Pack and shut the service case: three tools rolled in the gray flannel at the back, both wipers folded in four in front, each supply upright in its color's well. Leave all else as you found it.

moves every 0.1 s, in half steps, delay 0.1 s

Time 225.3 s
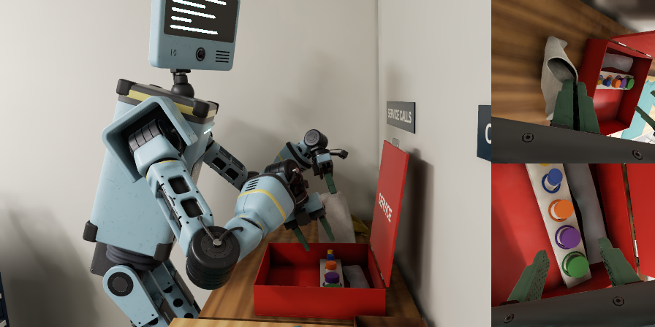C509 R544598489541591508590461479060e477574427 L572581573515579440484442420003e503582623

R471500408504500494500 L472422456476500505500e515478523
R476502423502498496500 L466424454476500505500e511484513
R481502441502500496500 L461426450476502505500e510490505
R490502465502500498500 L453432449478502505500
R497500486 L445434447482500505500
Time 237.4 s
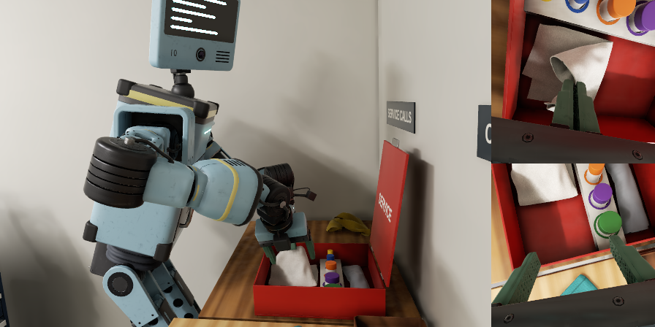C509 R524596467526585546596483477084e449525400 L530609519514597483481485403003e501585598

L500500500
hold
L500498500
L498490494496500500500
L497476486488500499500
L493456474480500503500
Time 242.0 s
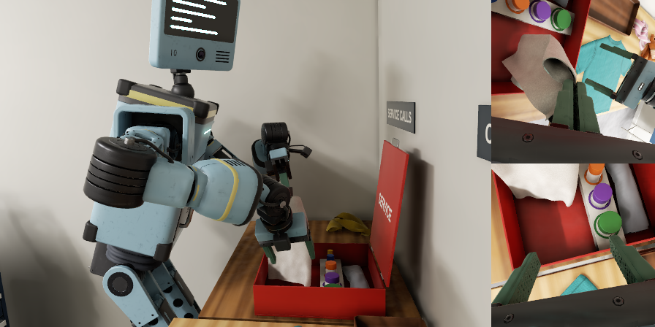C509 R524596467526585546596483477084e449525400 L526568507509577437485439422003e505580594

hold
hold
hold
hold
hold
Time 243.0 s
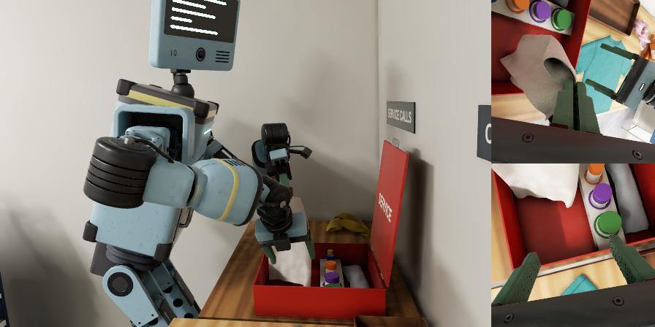C509 R524596467526585546596483477084e449525400 L526569506509577437485439422003e505580594

L500538508504500500500
L505538524506500500500
L508536540506500498500
L509538549508500498500
L509540549512500499500
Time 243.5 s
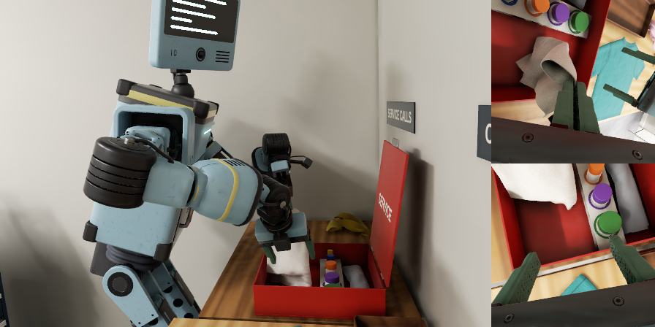C509 R524596467526585546596483477084e449525400 L527578512510580441484442420003e502584600

L510542545514500497500
L508546542514500497500
L508546544514500497500
L510546545516500497500
L510544543516500497500
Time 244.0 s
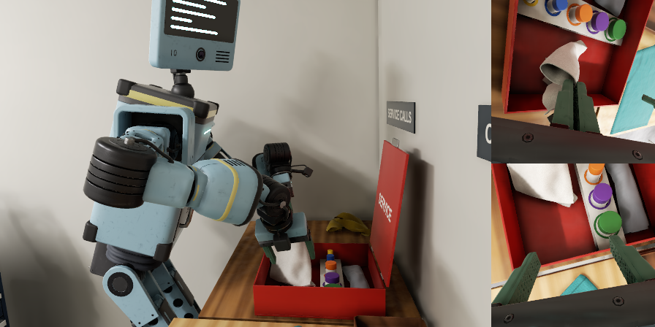C509 R524596467526585546596483477084e449525400 L530590525512587451483454413003e500586610

L508540538514500499500
L504530530510500499500
L503520520506500498500
L502510508
hold
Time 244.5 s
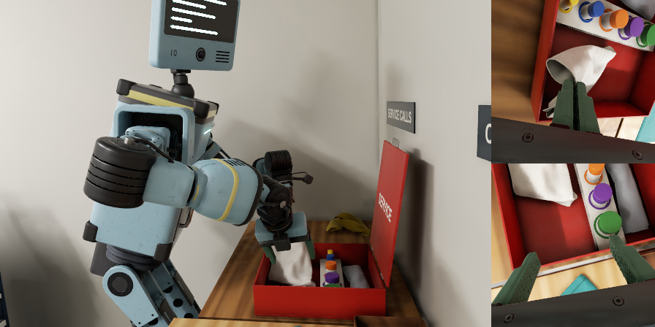C509 R524596467526585546596483477084e449525400 L531598533513591460482462409003e499587617

hold
hold
hold
hold
hold
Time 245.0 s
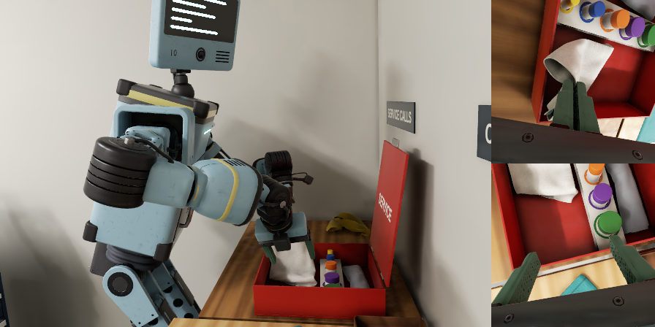C509 R524596467526585546596483477084e449525400 L531599533513591460482462409003e498587617

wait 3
L500486500496500500500
L500466498490500501500
L498440494480500503500
L499418490472500504500
L499404488468498506500
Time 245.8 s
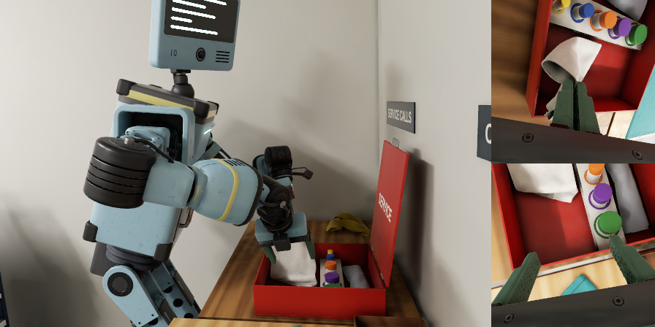C509 R524596467526585546596483477084e449525400 L531591532512587453483455412003e499587617

L501398490466498506500
L504398498466498504500
L512400507468498504500
L517402515470498504500
L523406521470498504500
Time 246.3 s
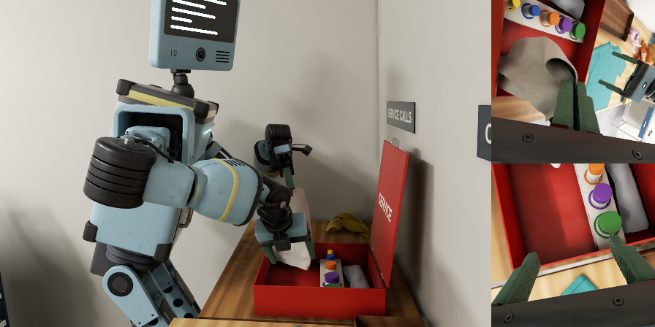C509 R524596467526585546596483477084e449525400 L532565531510569429486430430003e501585615

L533420526474498503500
L544438529480498503500
L562464533490498501500
L578488536
L588502537502500498500
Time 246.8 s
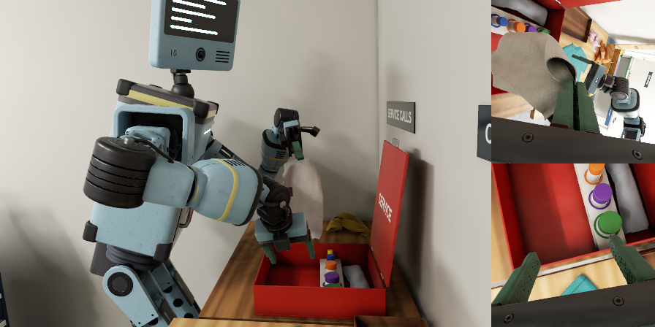C509 R524596467526585546596483477084e449525400 L542546538509554416489417445003e506580616

L588512535504500498500
L579530528510498497500
R500500502500500500497 L567550520518498497500
R502500506 L551570511526500495500
R505500512498502498490 L539582510530500494500
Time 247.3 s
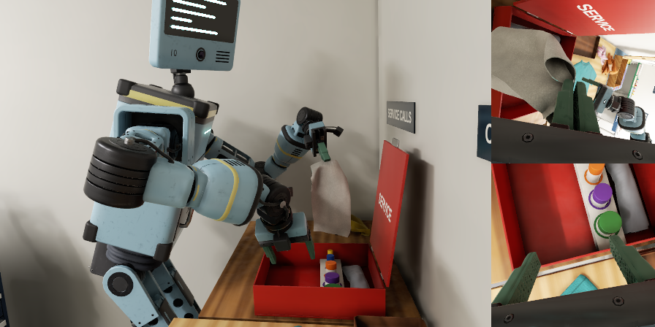C509 R524596467526585546596483477081e449525400 L564551547511560421488422439003e512573620

R514500531494502494500 L531576524528500494500
R527500552491504489490e517630525 L524562543524500493500
R536500572487506487500e546644545 L519552557520500495500
R539498584483506487500 L515546563518500497500
R541500588483504489500 L513544561516498497500
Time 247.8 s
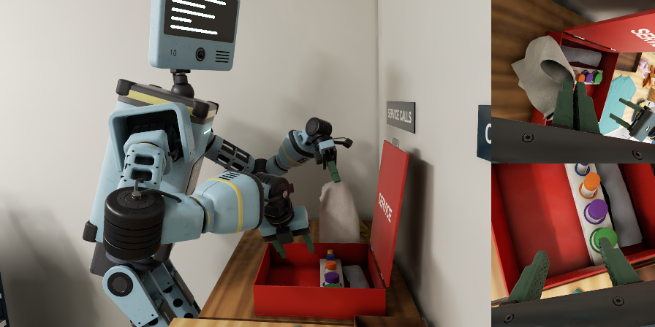C509 R529596478532586540594476475061e453551406 L572570555514576437484439422003e511572626

R539500586482504493500 L511542555516500497500
R537502586482506495500 L509544551516500497500
R537504588484506495494 L509546551516500497500
R537506588484504497500 L509552553514500497500
R537508586484502501488 L511556553514500497500
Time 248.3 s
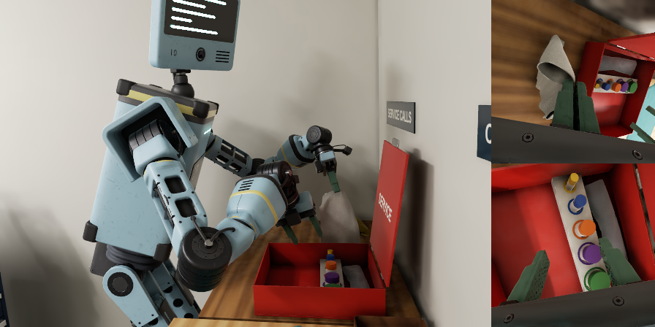C509 R539597502539589524591466476060e478576429 L575582570516585449483452414003e508573634

R537510586486502503500 L511562553514500497500
R535510586486502503494 L509564553514500497500
R533510584488504501500 L509564553514500497500
R532508578488502501500 L509560551514500497500
R525508557490502501500 L508544536510500499500
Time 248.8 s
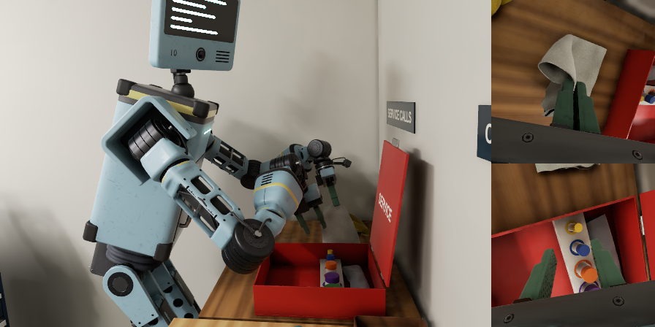C509 R549599525538592511591465478042e498580456 L578598584519590461482464409003e503575641

R516504537 L503528522506500498500
R507502516498500500500 L501512510
R502500504500500500497
hold
L500500500
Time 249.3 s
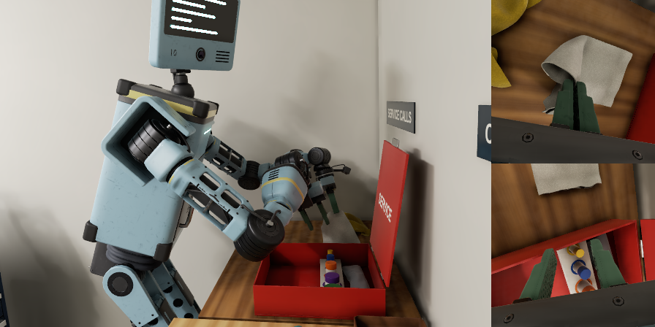C509 R553601534537593506591464480039e503579466 L579605590520592466481469407003e501576643

hold
hold
Le499508488
Le496522470
L500500498e492530456
Le493532450
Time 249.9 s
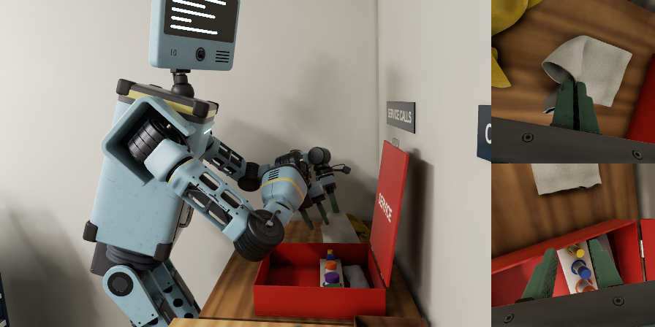C509 R552601534537593506591465479039e503579466 L579605590520592465481469407003e500578640

Le493528448
Le493526446
L502498500e495520444
Le497516448
L500500500
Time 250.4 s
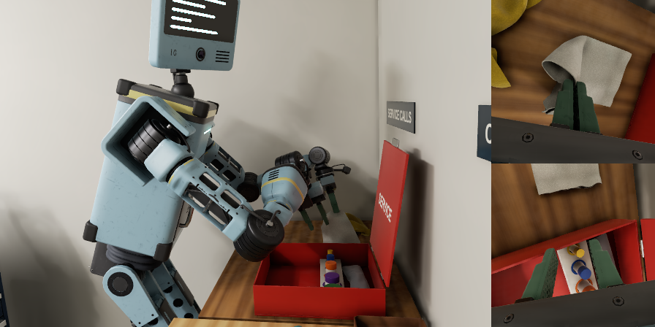C509 R552601534537593506591465479039e503579466 L579605590520592465481469407003e499585626

hold
hold
hold
L500500500
hold
hold
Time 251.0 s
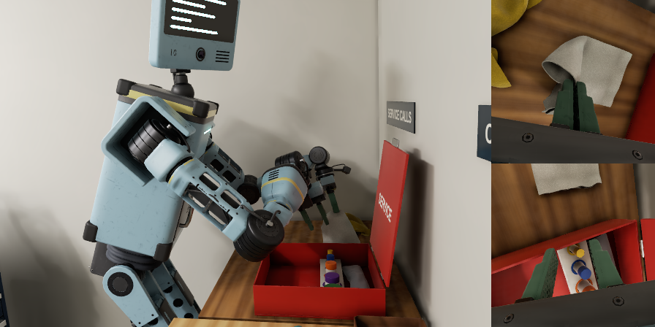C509 R552601534537593506591465479039e503579466 L579605590520592466481469407003e498587622

R503508510498500502500 L502506504502500500500
R507516522496500504494 L504512508504500500500
R510530543496500504500 L505520516508500498500
R515540559494502506493 L505526524512500497500
R516550565493502510500 L505534526512500497500
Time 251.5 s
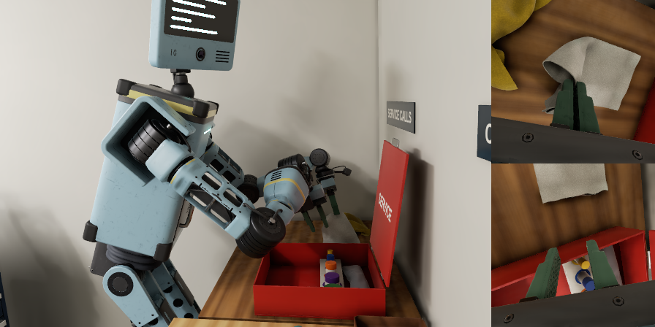C509 R554606541535594503592467480028e504579471 L579608593520593470481473405003e498587623

R517556563493500512500 L506536528512500497500
R515564553493500514500 L507538526512500499500
R514564543493502514500 L507536522512500499500
R508550531495500512500 L505528518510500499500
R505532520498500508500 L501518512506500498500
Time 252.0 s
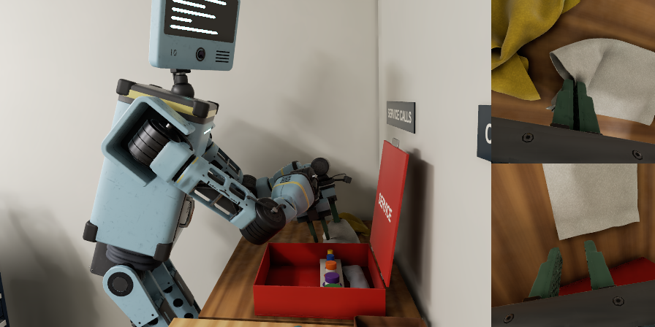C509 R558621555523597496595477481028e506578490 L581618599522595480481484403003e496587626

R504514508 L502508506
hold
R500500500
hold
hold
R500508500502500508500
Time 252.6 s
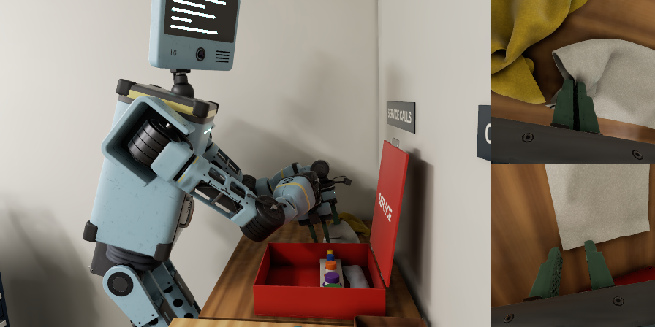C509 R558624557521598496596479481028e506577494 L581620600523596482481486403003e496587627

R500518500503500516500
R502526500505500520500
R502528500505500522500
R500524498503500516500
R500516500
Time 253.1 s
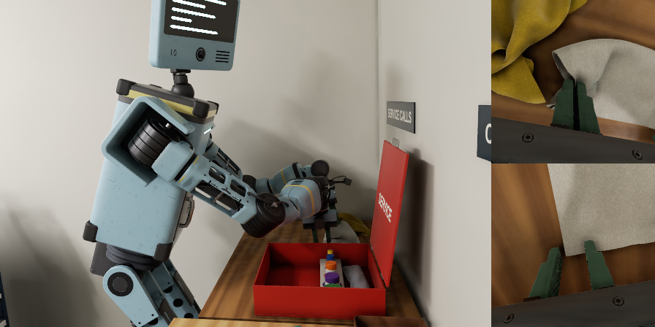C509 R558630556505600499598495480028e507576497 L581620600523596482481486403003e496587627

R500514500
R500512500500500500500
R500510500
R500508500
hold
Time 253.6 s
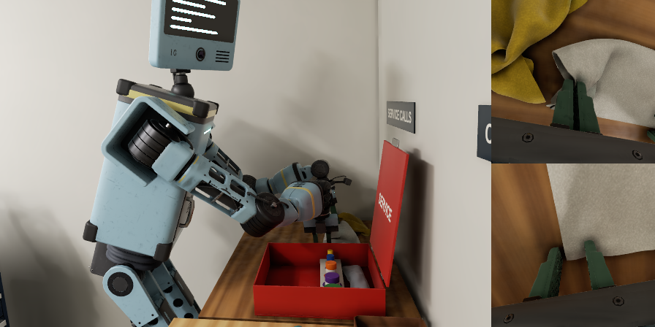C509 R558633556504600499598496480028e507576498 L581620600523596482481486403003e496587627

hold
hold
R502500500500500500490
R504500498500500500481
R506500498
R504500498500500500493
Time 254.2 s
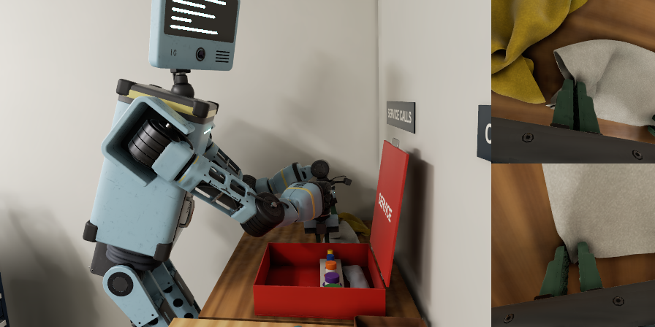C509 R559633556504600499598496480009e507576498 L581620600523596482481486403003e496587627

R504500500500500500495
R504500500
hold
hold
hold
R504492498
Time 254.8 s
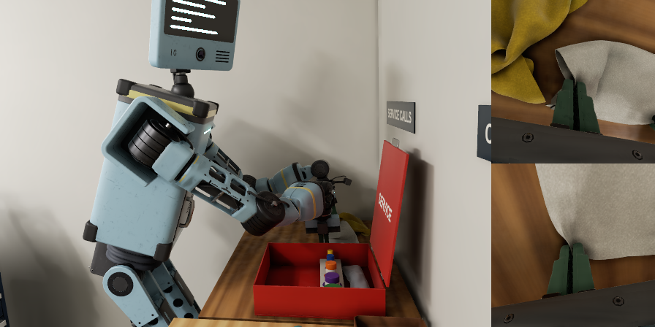C509 R560633556504600499598496480003e507575499 L581620600523596482481486403003e496587627

R508482494500500498500
R517466491498500494500
R525454487497500490500
R537450486497500488500 L500500502
R543454484499500488500 L500500504
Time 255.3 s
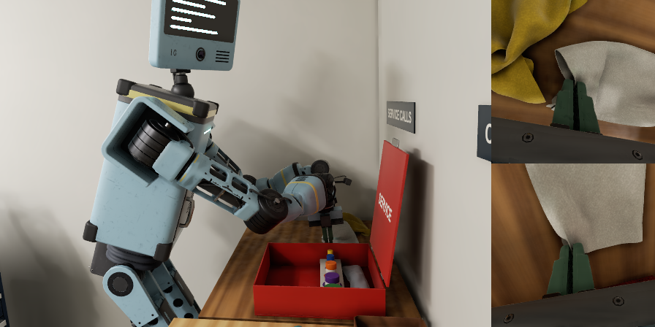C509 R564625554509600498598491481003e509573497 L581619600523596482481486403003e496587627

R549456485499500486500 L502500506
R547462485497500486500 L502500506
R537472488497500490500 L502500506
R522484493498500494500
R510492499
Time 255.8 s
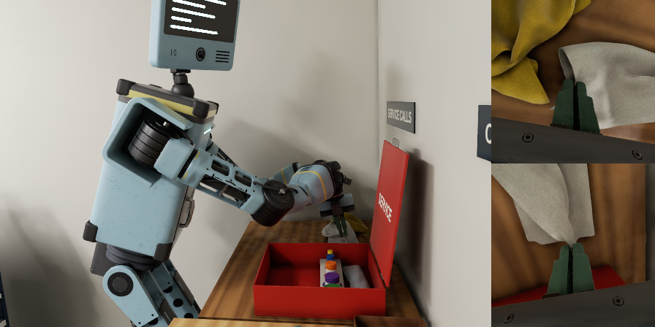C509 R575616550520598496596480481003e513567496 L582620602523596482481486403003e496587627

hold
hold
R500500500
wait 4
R512492499498500496500
R524482497498500494500
R538472496498500492500
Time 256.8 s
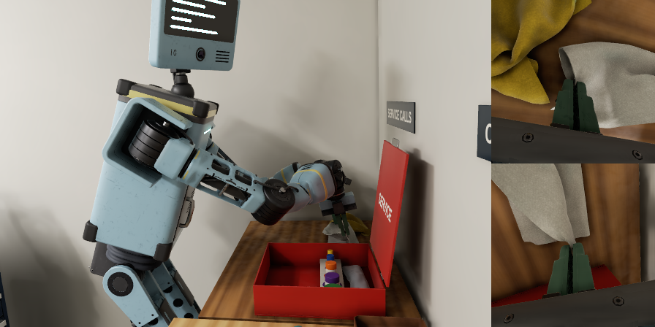C509 R577615550521598496596478481003e514566496 L582620602523596482481486403003e496587627

R548470495499500490500
R548476497499500490500
R540490498498500492500
R508508500500500498500
R476524505500500504500
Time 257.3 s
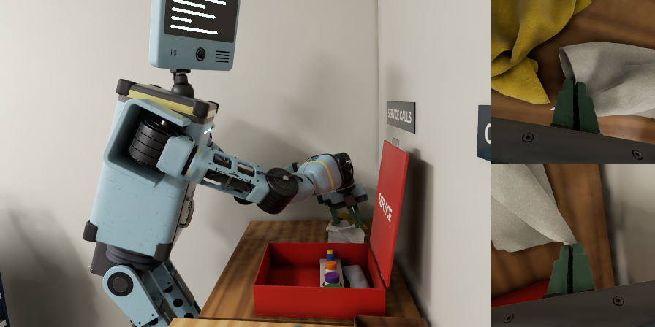C509 R588609549529596494594471481003e517560499 L582620602523596482481486403003e496587627

R456536506502500506500
R450540507502500508500
R450542507502500508500
R454542507502500506500
R464536506502500506500
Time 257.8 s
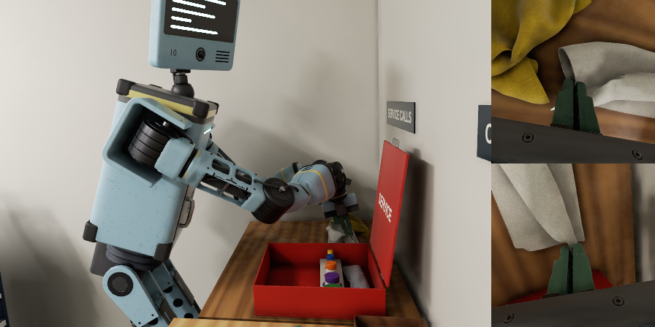C509 R578617551523597495595476481003e513567497 L582620602523596482481486403003e496587627

R474524505
R486512501
hold
hold
R500500500
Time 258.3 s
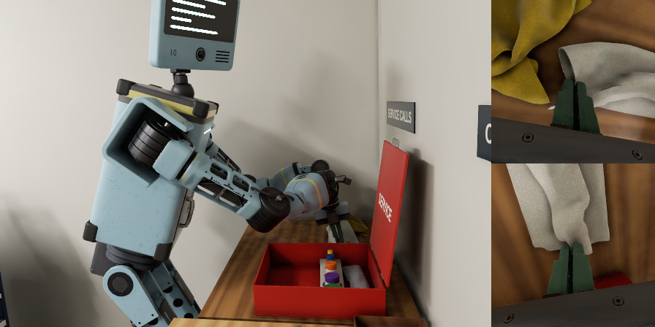C509 R572623552521598496596479481003e510572496 L582620602523596482481486403003e496587627

R498502502500500502500
R488508503
R476516505500500502500e495510490
R466522504502500502500
R464524504502500504500
R468524506
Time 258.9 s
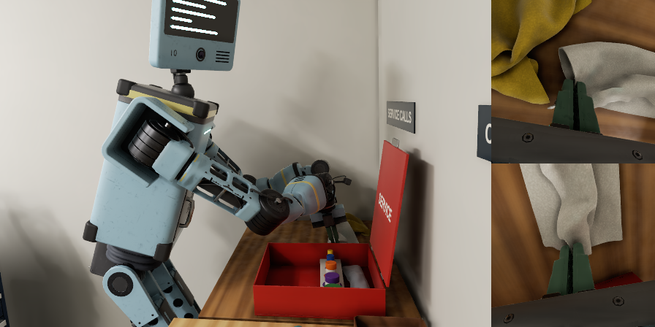C509 R567626552520598496596480481003e509574494 L582620602523596482481486403003e496587627

R474520507500500502500
R480514505500500502500
R486510501
R494506500
R498502500
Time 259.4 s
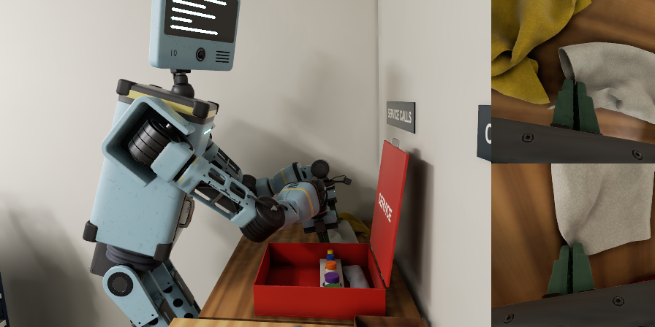C509 R561631554517598497597482481003e506577493 L582620602523596482481486403003e496587627

hold
hold
R500500500500500500504
hold
R500500500500500500508
R498500502
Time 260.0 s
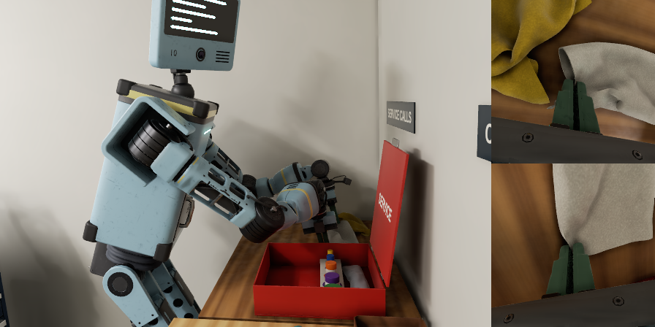C509 R560631554517598497597482481003e506578493 L582620602523596482481486403003e496587627

R496498502500500500507
R492498502
R490498501
R484500503
R478498503500500500505
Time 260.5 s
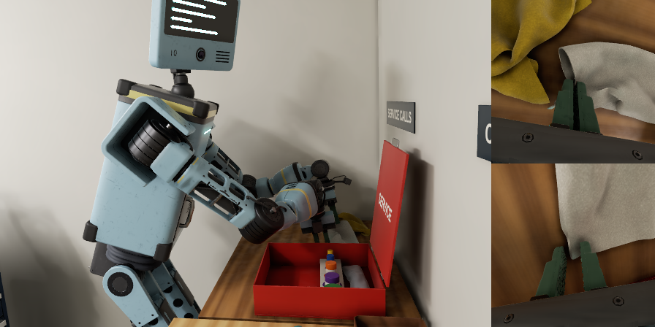C509 R559631554517598497597482481018e506578493 L582620602523596482481486403003e496587627

R474492501
R474482497502500496515
R479460487503500490500
R486442471503500486515
R492430460505500484500
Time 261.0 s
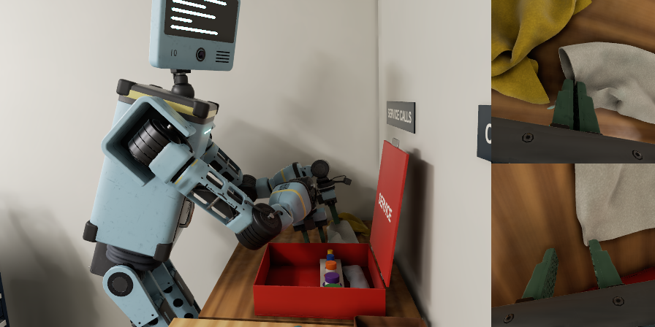C509 R553626553521598497596479481038e504581488 L582620602523596482481486403003e496587627

R497428448507498482509
R503432438509498484500
R508438430511498487507
R510442430511498487500
R512446435509500486500
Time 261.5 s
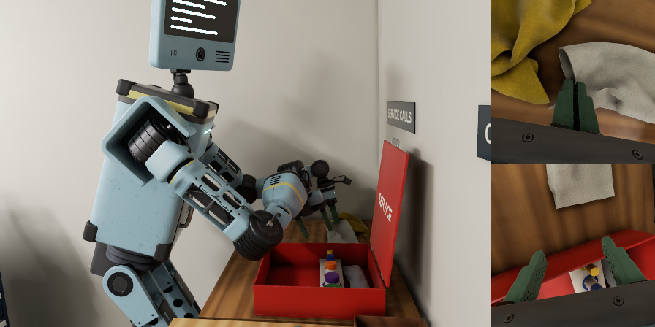C509 R553608539535593505592466480068e503581470 L582620602523596482481486403003e496587627

R509460450507500490500
R506474468504498494500
R503488486
R502496496500500500503
hold
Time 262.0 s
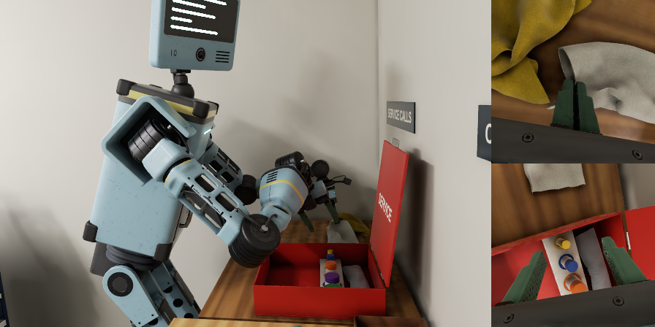C509 R555598527543590511589460479068e500579458 L582620602523596482481486403003e496587627

hold
hold
hold
L500492500
L500482500
L502468498498500500500
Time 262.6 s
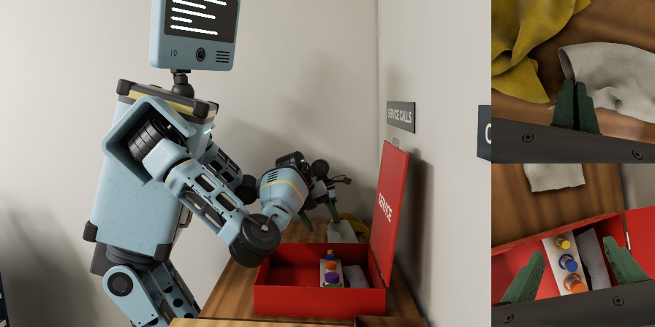C509 R555598527542590510589460479071e500579458 L582618602523596482481486403003e496587627

L502458496496500502500
L501452490496500502500
L499452482496500502500
L496460472
L494464462
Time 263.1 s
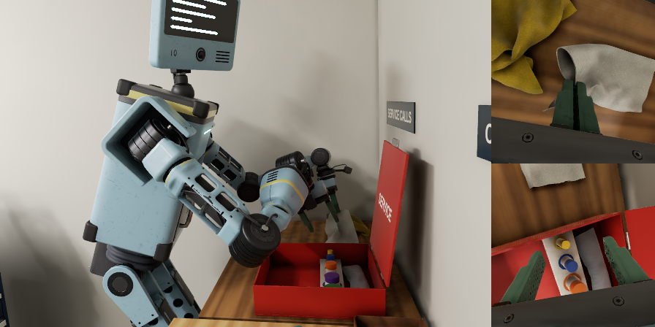C509 R555598527542590510589460479071e501579458 L582607599522595479481483403003e499585627

L494470458
L494474460
L496480470
L497486480
L499494490
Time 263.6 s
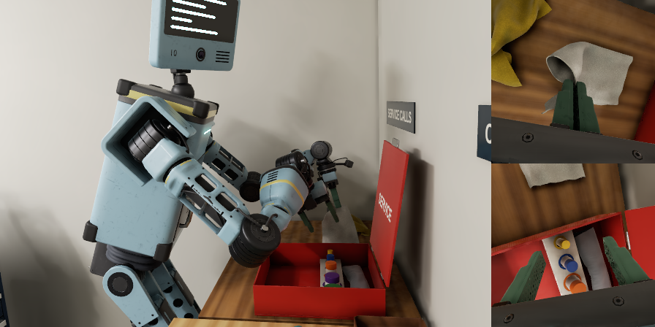C509 R555598527542590510589460479071e501579458 L580600589522595479481483403003e502583622

hold
hold
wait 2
L498504492502500498500
L495510480504500498500
L492520460508500498500
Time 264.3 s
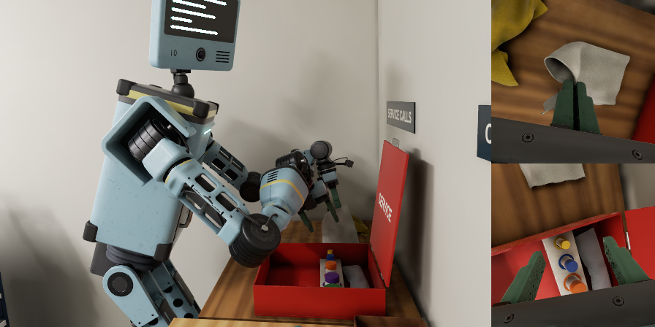C509 R555598527542590510589460479071e501579458 L580600587522595480481484403003e502583621

L491528445512500497500
L489538439514500497500
L489544441514500497500
L489546441514500497500
L489548443512500497500
